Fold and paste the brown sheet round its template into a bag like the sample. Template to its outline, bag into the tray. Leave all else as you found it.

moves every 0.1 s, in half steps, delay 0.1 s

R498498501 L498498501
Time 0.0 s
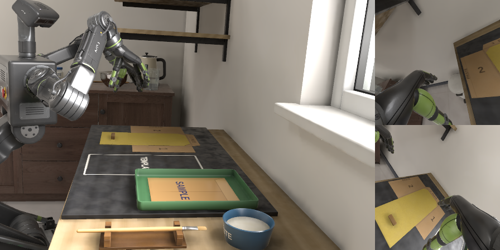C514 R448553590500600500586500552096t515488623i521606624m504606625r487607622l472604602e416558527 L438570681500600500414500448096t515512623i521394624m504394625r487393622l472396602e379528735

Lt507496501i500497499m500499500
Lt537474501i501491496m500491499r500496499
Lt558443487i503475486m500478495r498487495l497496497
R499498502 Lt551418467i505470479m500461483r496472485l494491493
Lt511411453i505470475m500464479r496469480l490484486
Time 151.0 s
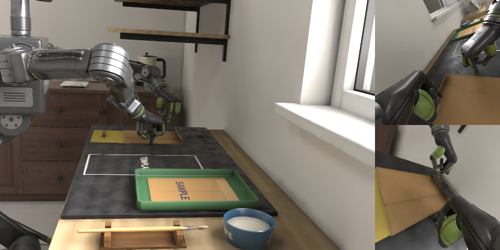C514 R470603597513598512571483568000t521544580i517551625m506543574r490540567l478539560e448528504 L484591632505597478422517560000t521456580i517452624m506456574r490460566l478461560e403544704

R468490529510526494500i501496499e520520542 L494504469510474509500
R462498534513532491500e526534558 L495506464513466512500
R464500534513534491500 L497506464512466511500
R464502534513532491500 L497508464512466509500
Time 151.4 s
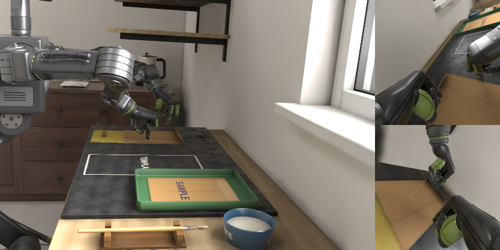C514 R464600603519597516581475554000t521544580i517549625m506543574r490540567l478539560e451532511 L483592627502599486412509547000t521456580i517452624m506456574r490460566l478461560e407539700

R465502532511530490500 L495508466514464510500
R473508524508522494500 L495506464513464512500
R484516514505514497500e506526541 L497506464512466511500
R493522504e502516523 L498510468512470509500e536488448
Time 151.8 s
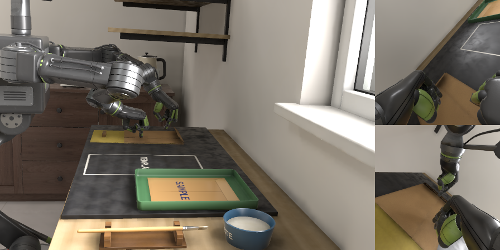C514 R458602610528594519588467533000t521544580i518548625m506543574r490540567l478539560e455542526 L482594620497600495403498523000t521456580i517452624m506456574r490460566l478461560e415536691

R496524499501502498500 L496516474510474509500e530492450
R497528497 L498522485505484505500e519502466
R499538498 L498534493
L500522500500500500500
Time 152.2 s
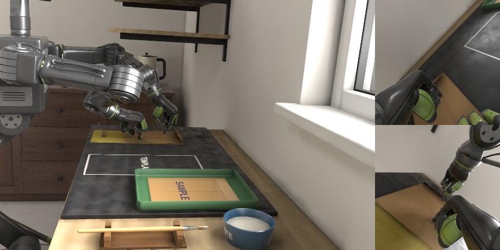C514 R457604610531593520589464529000t521544580i517548625m506543574r490540567l478539560e455544529 L482597615492600500400492505000t521456580i517452624m506456574r490460566l478461560e421535681

R501538498i500499500
L503502503
hold
Ri500498499
L501500502
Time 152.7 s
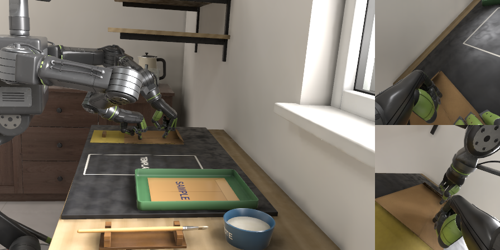C514 R457604611532592521588462529000t521544580i517549625m506543574r490540567l478539560e455545529 L481601614492600501400492504000t521456580i517452624m506456574r490460566l478461560e422537680

L501502502
Ri500497499 L503506503
Ri501495499 L505510503
L503510503
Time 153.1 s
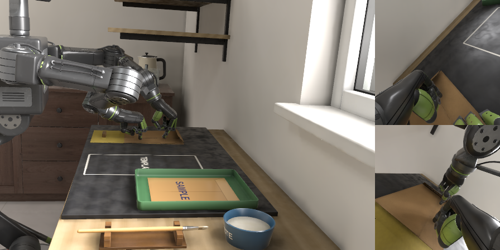C514 R457604611533592521588462529000t521544580i517549625m506543574r490540567l478539560e455545529 L482601615492600501400492504000t521456580i517452624m506456574r490460566l478461560e422537681

Ri500497499 L503508503i499497501
Ri500499500
Li499496502
Ri500498499 Li499497501
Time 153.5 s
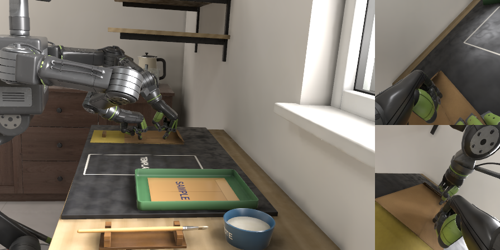C514 R457604611532592521588462529000t521544580i517548625m506543574r490540567l478539560e455545529 L482602615492600500400492504000t521456580i517453624m506456574r490460566l478461560e422538681

Ri500497499
Ri500496499 L500506506i500499500
L498506514i500497501
Ri501495498 L499506518
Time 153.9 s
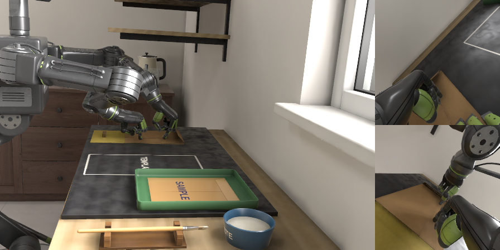C514 R457604611532592521588462529000t521544580i517550625m506543574r490540567l478539560e455545529 L482602615492600500400492504000t521456580i517452624m506456574r490460566l478461560e421538681

Ri500496499 L499506518i499496501
Ri500497499 L499506518i499496501
L497506518
L499506520i499495502
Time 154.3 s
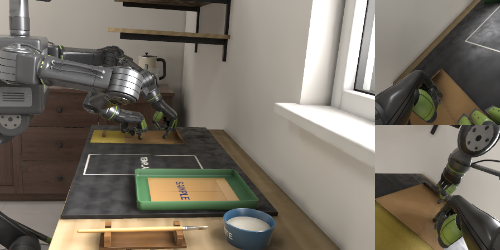C514 R457604611532592522588462529000t521544580i517549625m506543574r490540567l478539560e455545529 L482602617492600500400492505000t521456580i518453624m506456574r490460566l478461560e420538683

Li499497501
Li500504499
Li500506498
Li500507498
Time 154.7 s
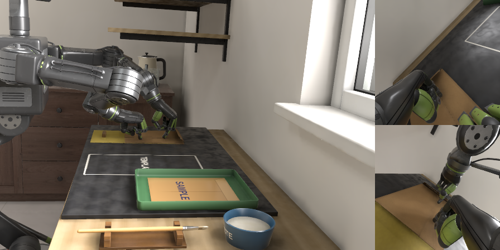C514 R457604611532592522588462529000t521544580i517549625m506543574r490540567l478539560e455545529 L481602617492600499400492505000t521456580i518451624m506456574r490460566l478461560e420538684

Ri500496499 L500504516i500504498
L500500515i501505498
L500498516
Ri501494498 L501496519
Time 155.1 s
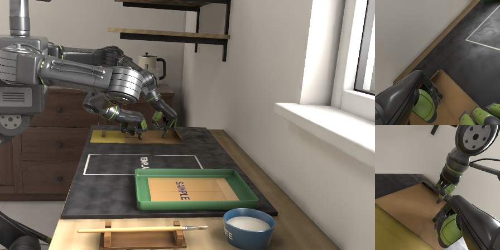C514 R457604611532592522588462529000t521544580i517550625m506543574r490540567l478539560e455545529 L481602618492600500400492505000t521456580i518455623m506456574r490460566l478461560e420538684

L501494519i500502499
Li499501499
Li499499500
Li499496502
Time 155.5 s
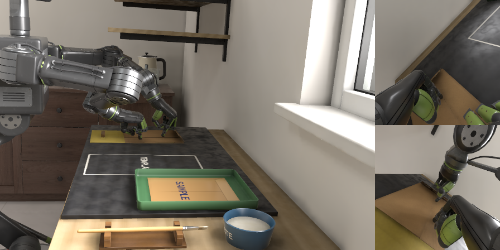C514 R457604612532592522588462529000t521544580i517549625m506543574r490540567l478539560e455545529 L481602621492600500400492504000t521457580i518456623m506456574r490460566l478461560e419537685

Li499495502
Ri501494497
Li500498501
Ri501493497 L504502499
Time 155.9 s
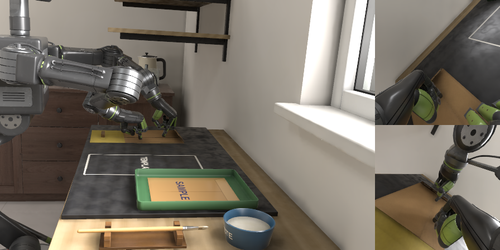C514 R457604612532592522588462529000t521544580i517549625m506543574r490540567l478539560e455545529 L481601621492600500400492504000t521456580i517453624m506456574r490460566l478461560e419537685

Ri501492497
hold
Ri501491497 L502502499
Li499499500
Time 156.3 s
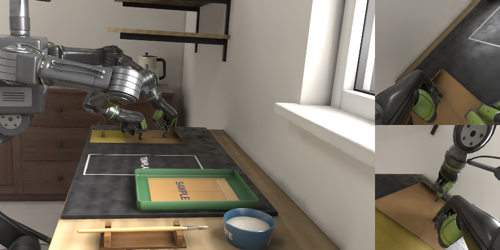C514 R457604611533592522588462529000t521544580i517550625m506543574r490540567l478539560e455545529 L482601621492600500400492504000t521456580i518453624m506456574r490460566l478461560e419537685

Ri501492497 L502502501
Ri502491496 L500492506499504496500
L500480516500510492500i499500500
L501480527500518484500i500501500
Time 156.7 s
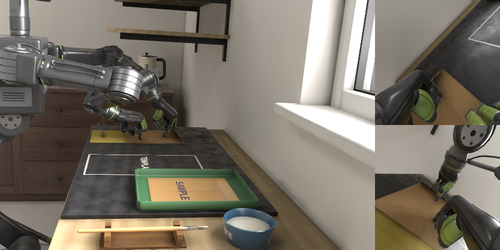C514 R457604611532592522588462529000t521544580i517549625m506543574r490540567l478539560e455545529 L482601621493600500400493505000t521456580i517452624m506456574r490460566l478461560e419537686

Ri501493497 L503494536500524477500i500501500
Ri500494498 L501504542498528475500i500499500
L499504543496528474500i500499500e453514554
Ri501493498 L501504544496528474500i500499500e449514553
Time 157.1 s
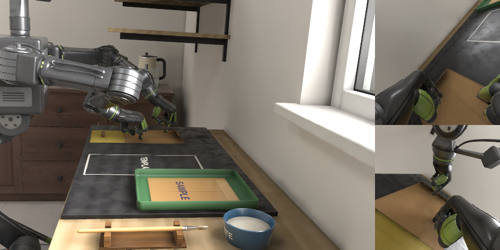C514 R458604611533592522588462529000t521544580i517549625m506543574r490540567l478539560e455545529 L483599628508600500403508522000t521456580i517453624m506456574r490460566l478461560e412538696

Ri502489496 L501504542498528475500e451514547
L506508539500526477500i500498501e460514535
Ri502489496 L514504533499520479500e469512525
L525502523499512487500
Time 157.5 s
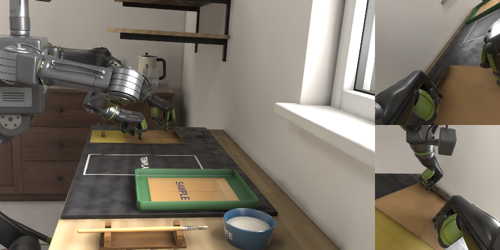C514 R458604611533592521588462529000t521544580i517549625m506543574r490540567l478539560e455545529 L483600637526596495412526541000t521456580i518454624m506456574r490460566l478461560e401541706

L532500512
L535490507
Ri501490496 L533484507
L533486507
